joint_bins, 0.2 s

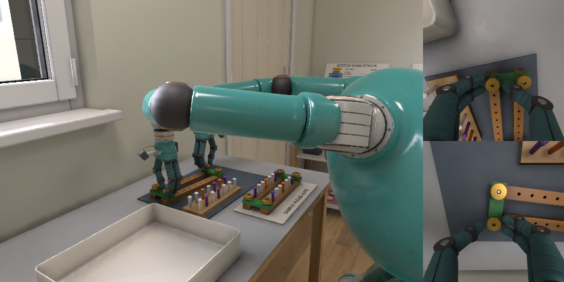R joints 117 34 -78 68 92 -87 -32, 593 -14 56, 0 -1 -100, -3 100 -1, 30, tips 0 -24 145, 12 23 147, -12 23 147. L joints 116 67 -88 91 -82 79 32, 571 224 54, 0 1 -100, 96 -28 0, 29, tips 0 24 145, 12 -22 146, -12 -23 147. Torso joints 358. Base. Camera -55 900 445, 54 -80 -27, -83 -56 -2

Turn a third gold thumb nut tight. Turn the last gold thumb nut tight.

128 127 129 126 128 127 44 61 128 128 128 128 128 128 128 128 128 132 129 122 128 131 125 209 59 128 128 128 128 128 128 128 128 128 127 128 128 128
